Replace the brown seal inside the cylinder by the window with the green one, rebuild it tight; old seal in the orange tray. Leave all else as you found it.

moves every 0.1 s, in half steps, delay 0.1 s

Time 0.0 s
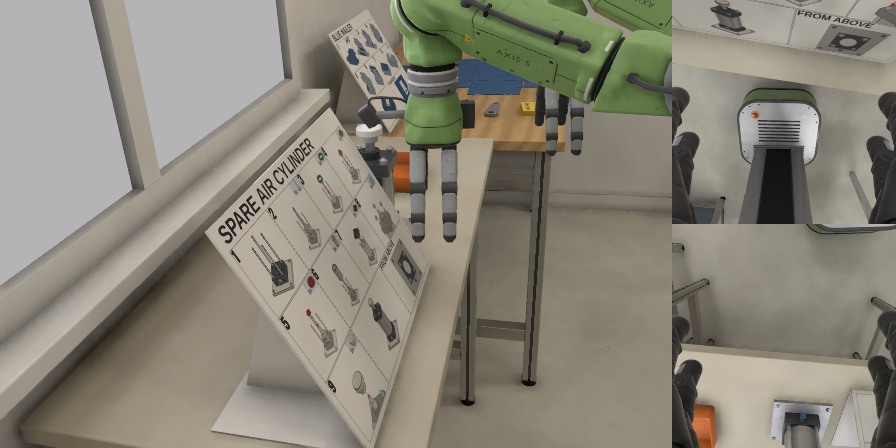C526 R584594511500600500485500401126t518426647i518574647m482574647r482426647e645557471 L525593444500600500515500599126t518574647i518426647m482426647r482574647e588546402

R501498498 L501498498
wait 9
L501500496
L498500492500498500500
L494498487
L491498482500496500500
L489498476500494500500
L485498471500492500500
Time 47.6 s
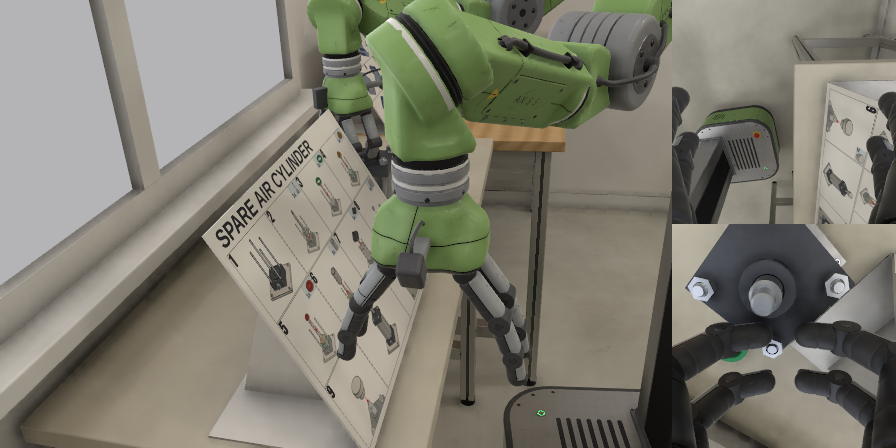C526 R497600507500600501549500413015t519484631i518515631m482515630r482486631e568549538 L515593370500600500405500532126t518574647i518426647m482426647r482574647e567546425

R464494506
R502500529
R540498537
R552496521
R541498497
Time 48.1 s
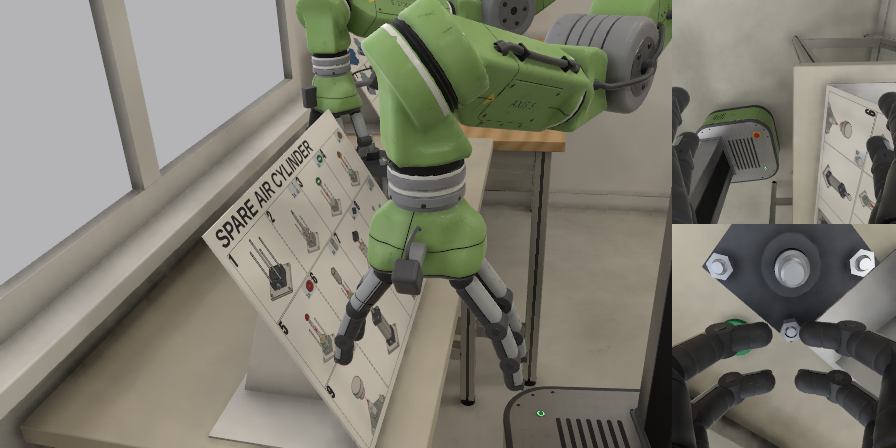C526 R496600510500600500549500413015t519486631i518517631m482515630r482486631e566547539 L514594370500600500405500532126t518574647i518426647m482426647r482574647e567546425

R503498474
R465500466
R451500483
R457494504
R499502527
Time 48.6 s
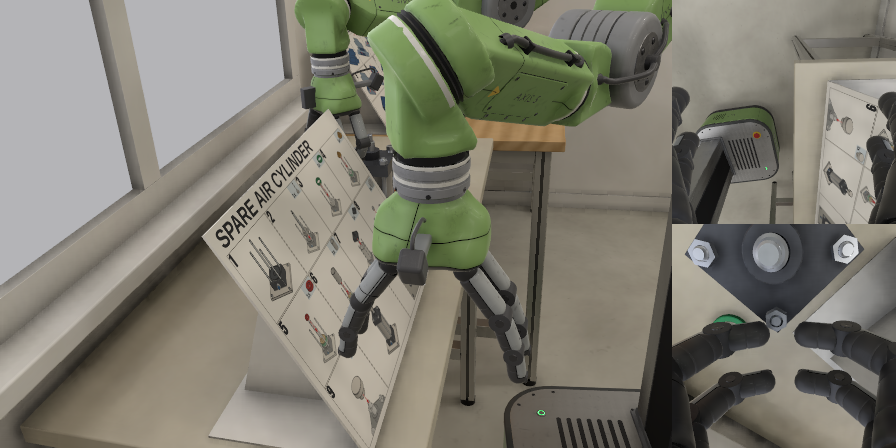C526 R492600506500600500549500413014t519485631i518515631m482515630r482486631e563545536 L515593370500600500405500532126t518574647i518426647m482426647r482574647e567546425

R540496537
R554496522e542520517 Le500502500
R543498498
R504498476
R465500466
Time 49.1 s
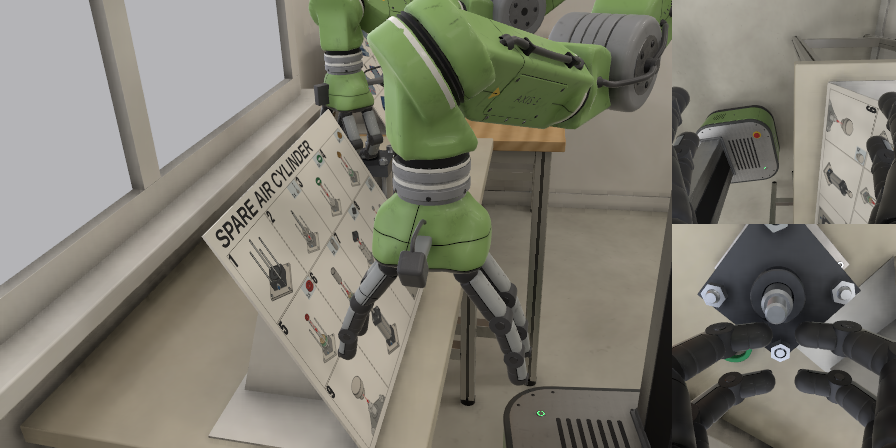C526 R499600508500600500549500413013t519486631i518515631m482515630r482486631e569548539 L515593370500600500405500532126t518574647i518426647m482426647r482574647e567546425

R453500482
R462496505
R502500529
R540494537
R554496522
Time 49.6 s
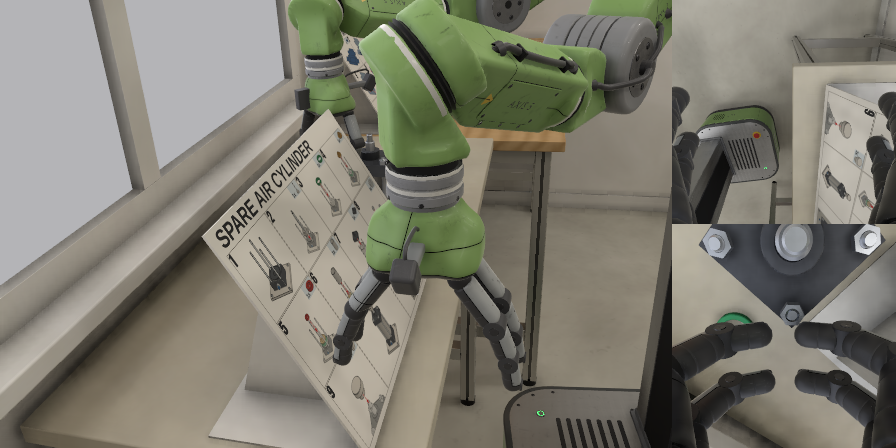C526 R492600508500600500549500413015t519486631i518517632m482515630r482486631e563545537 L514594370500600500405500532126t518574647i518426647m482426647r482574647e567546425

R541498499
R503498474
R463500465
R453500482
R457494504
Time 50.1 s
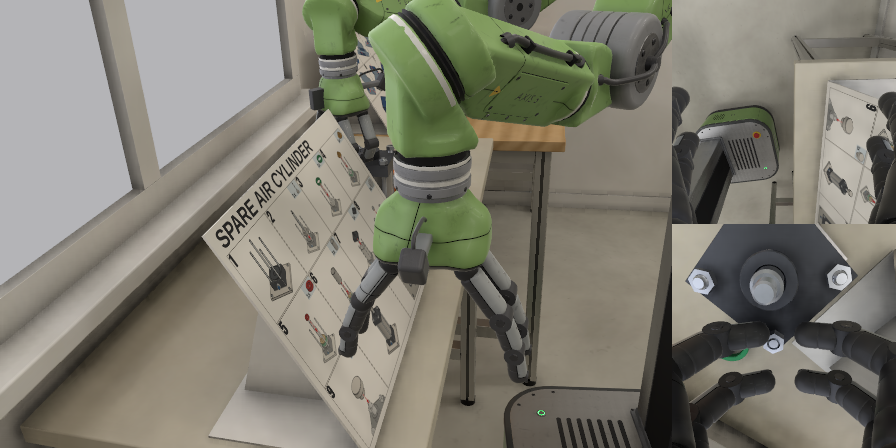C526 R495600506500600501548500412016t519483632i518515631m482515630r482486631e566546537 L515593371500600500405500532126t518574647i518426647m482426647r482574647e567546425

R499502527
R539496535
R554496520
R546498500
R506496476
